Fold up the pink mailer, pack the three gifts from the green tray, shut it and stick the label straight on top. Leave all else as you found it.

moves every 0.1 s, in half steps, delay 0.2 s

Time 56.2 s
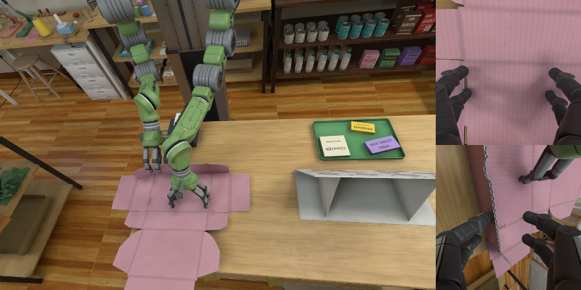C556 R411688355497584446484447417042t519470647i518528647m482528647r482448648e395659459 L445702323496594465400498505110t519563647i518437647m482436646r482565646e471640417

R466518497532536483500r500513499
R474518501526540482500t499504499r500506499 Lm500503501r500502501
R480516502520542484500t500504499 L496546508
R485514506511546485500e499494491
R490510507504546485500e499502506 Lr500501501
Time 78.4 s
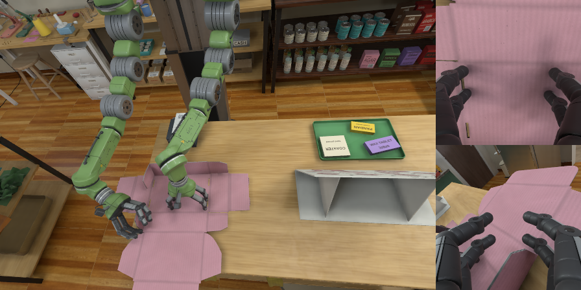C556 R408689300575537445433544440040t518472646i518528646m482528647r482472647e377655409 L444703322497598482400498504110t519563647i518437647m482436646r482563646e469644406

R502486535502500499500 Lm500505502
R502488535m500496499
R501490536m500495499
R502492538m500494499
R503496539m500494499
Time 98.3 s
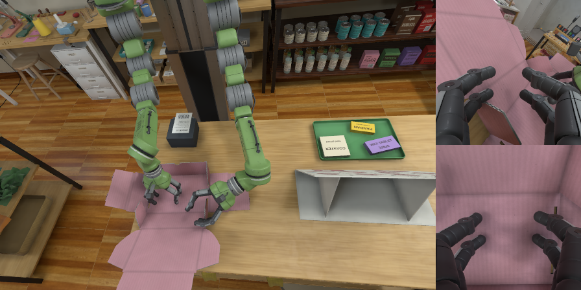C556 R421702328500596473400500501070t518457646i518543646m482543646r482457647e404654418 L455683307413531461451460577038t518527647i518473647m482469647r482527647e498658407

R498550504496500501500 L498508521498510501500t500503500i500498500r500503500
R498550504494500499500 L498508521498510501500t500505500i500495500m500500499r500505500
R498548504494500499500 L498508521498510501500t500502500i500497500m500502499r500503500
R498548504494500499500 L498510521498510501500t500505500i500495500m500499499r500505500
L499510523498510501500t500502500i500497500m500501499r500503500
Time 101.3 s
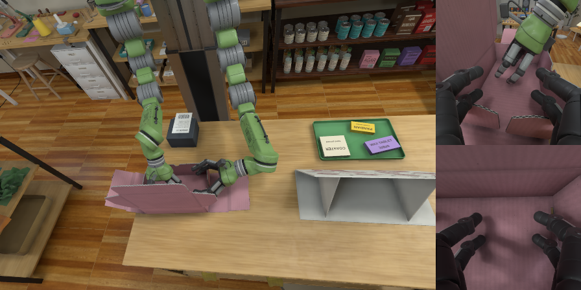C556 R421701329499587451400500501070t518457646i518543646m482543647r482457647e402665431 L456685334404524486485501599067t518542647i518459647m482456647r482542647e500667418

R499544498t500503500i500497500m500497501r500498501 L495516493t500495500i500505500m500508500r500495500
R499514498t500509500i500491500m500492500r500507500 L496516491502502499500t500495500i500505500m500511500r500495500
R497476500t500512500i500488500m500488499r500511500 Lt500495500i500505500m500512500r500495500
R493428505497500500500t500512500i500488500 L495516496501500502500t500495500i500505500m500505500r500495500
R485390513493500497500t500510500i500490500m500489499r500512499 Lt500494500i500505500m500504500r500495500
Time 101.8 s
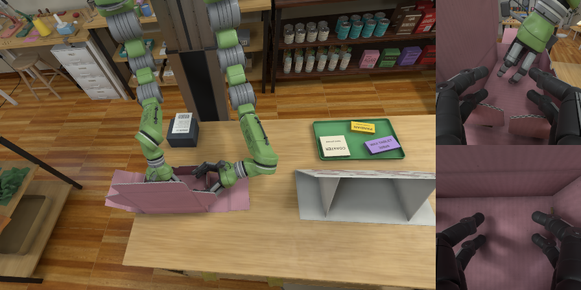C556 R421698328499588452400500501052t518466647i518534646m482535647r482464647e402664431 L456685332404524486486502599050t518533647i518467647m482469646r482535647e500667417

R456402514495500489500t500505500i500495500m500495500r500506500 L496514505503500500500t500494500i500505500m500504501r500495500
R426428505495502479500t500503500i500496500m500496500r500505500e460490501 Li500506500r500495500
R399448495492502471500t500502500r500502500e443498503 L494516499m500505500r500495500
R387460491492502467500t500507498i500490498m500491498r500510498e436498503 Lr500495500
R382464492492502464500t500501500i500499500m500499500r500502500e432494501 Lt500498499i500502499m500503499r500498500
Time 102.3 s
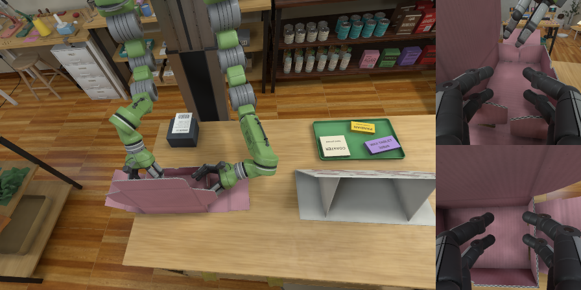C556 R404677330513583446401516502035t518475647i518526646m482528646r482473647e395660432 L456685332404524485486503599036t518526647i518474647m482472647r482530647e500667417

R383466493492502464500m500499500e432492496 Lt500499500i500500499m500503500r500496500
R388480493492502464500t500497501m500502501e433496498 L498514504504502499500i500499500m500503500r500496500
R389500492491504462500 Li500499500
R394532488491504462500 Lm500504500r500496500
R397556489493504461500 Lm500505499
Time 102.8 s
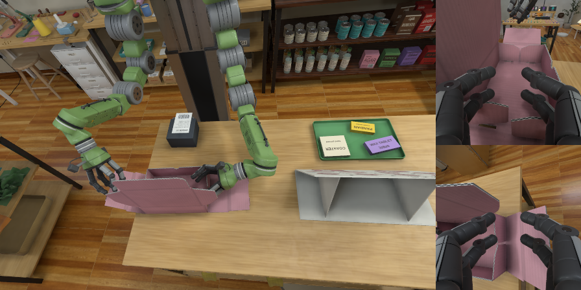C556 R378671328536572440411545502034t518475646i518525646m482526646r482475647e377658432 L455686332404524486486504599035t518525647i518474646m482472647r482526647e500667416

R400568489493504461500
R405564490492506464500 Lm500505499
R441540495495504479500 Lr500499500
R480514499 Lm500505500
R503500500500502500500 L499514506
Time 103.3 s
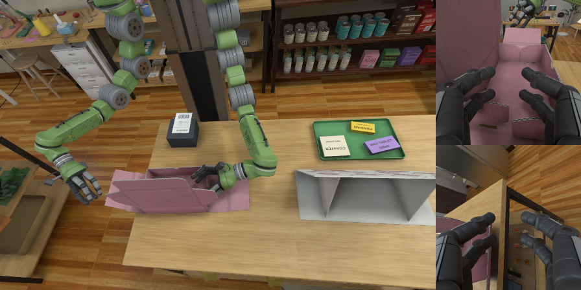C556 R354685325554554435430571500034t518475647i518525646m482526646r482475647e362660430 L455686332404525486486504599035t518525647i518474646m482473647r482524647e500667416

Lr500500499
Lm500506499r500501500
hold
hold
R518518502 Lm500506499r500502500
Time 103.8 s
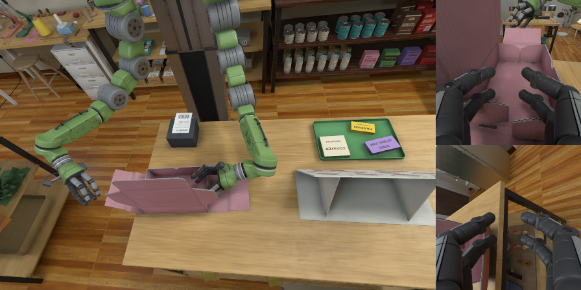C556 R354685325553554435429571501034t518475647i518525646m482526646r482475647e362660430 L455686332404524486486504599035t518525647i518474646m482473647r482524646e500667416

R534534503
R541542503 Lm500506499
R541532503t500497500i500503500m500502500r500497500 Lm500507499
R546502502499500496500t500491500i500509500m500508500r500491500
R550468502499500488500t500489500i500511500m500511500r500489500
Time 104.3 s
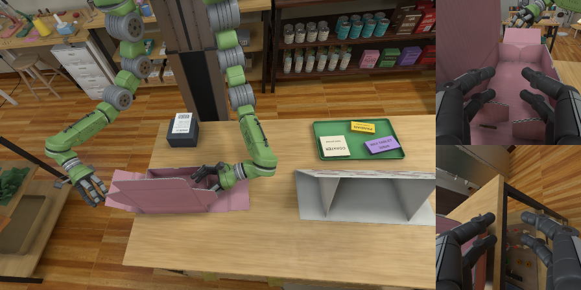C556 R362692325553554435429571501035t518474647i518525646m482526646r482474647e366664433 L455686332404524486486504599035t518525647i518474646m482474647r482526646e500667416

R556456500499500481500r500491500
R563460500500500478500m500505500r500494500
R565468499500500478500r500496500
R565476499501500480500
R559484498500500486500
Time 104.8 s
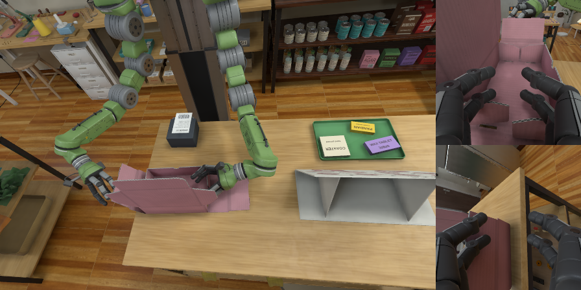C556 R377683325560545434441581501056t518464647i518536646m482536646r482464647e372665435 L455686332404524486487504599035t518525647i518474646m482474647r482526646e500667416

R554490497499500488500r500498500 Lm500506498
R552492498
R552492498497500500500
R553496499497502507500r500497500 Lm500506499
R552502501498504514500i500501500r500496500
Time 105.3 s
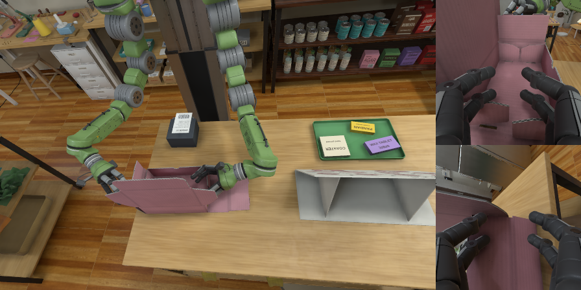C556 R392680324564540434448585501057t518464647i518536646m482536646r482464646e377667437 L455686332404524486487504599035t518525647i518474646m482475646r482526646e500667416

R549508500497504524500e528514512 Le499500498
R544514501497504534500 Lm500506500
R536516502496504544500r500496501
R528516502498504553500r500497501 Lm500506500
R524522500498502557500
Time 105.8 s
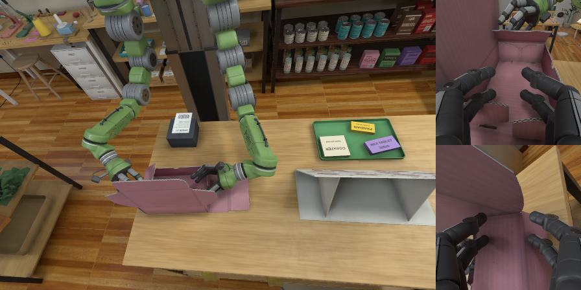C556 R403683324550552431429570501057t518464647i518537646m482537646r482462646e384669441 L455686332404524486487504599035t518525647i518474646m482474647r482526646e500667416

R520530501498502557500t500501500i500498500m500500501r500501500
R513536501497504558500t500503500i500496500m500495500r500504500
R506536501497502556500t500509498i500488498m500487498r500513498
R501530502497502541500t500519496i500474494m500472493r500528494 Lr500500501
R497522502497502527500t500514497i500480495m500479495r500523495
